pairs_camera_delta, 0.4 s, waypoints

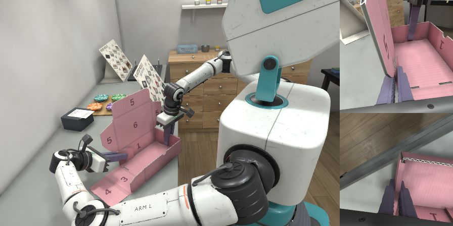R -10 128 1012, -10 81 57, -63 39 -67, 9. L -191 175 916, 59 6 80, 76 28 -58, 7. Base. Camera 625, -4 -88 -48

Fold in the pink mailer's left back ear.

R: position x=+2 y=+4 z=+1 rotation rx=-0.1 ry=+0.3 rz=-0.3 grip=-9 | L: position x=-1 y=+1 z=+1 rotation rx=+0.1 ry=-0.9 rz=-0.2 grip=+53 | base forward=+0 left=+0 turn_left=+0.0
